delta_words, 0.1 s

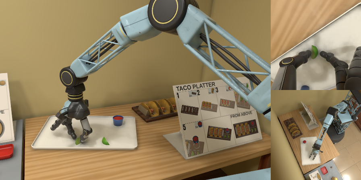R -227 571 881, 0 100 0, -83 1 55, 27, tips 0 -26 176, 30 125 157, 0 24 178, -30 124 157. Camera 1461, 1 37 93, 100 -4 0

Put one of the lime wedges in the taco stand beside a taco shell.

R down 5 tipaway 0 open 1t500500500i500500500r500500501
